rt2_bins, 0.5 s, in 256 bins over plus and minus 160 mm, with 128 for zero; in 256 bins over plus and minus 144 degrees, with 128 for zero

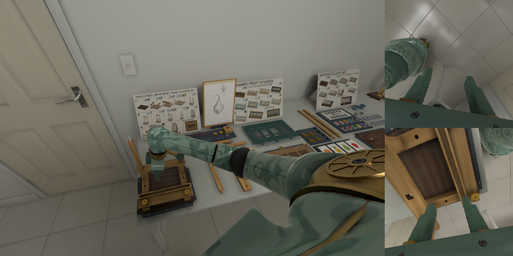R 481 -134 181, 6 16 -99, -89 46 2, 44. L 354 402 368, -1 0 -100, 98 18 -1, 54. Base. Head -35 42. Camera 98 -47 764, 61 -43 -67, -57 -82 0

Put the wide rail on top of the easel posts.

0 71 63 100 126 135 109 146 128 128 128 128 128 128 129 128 128 128 128 128
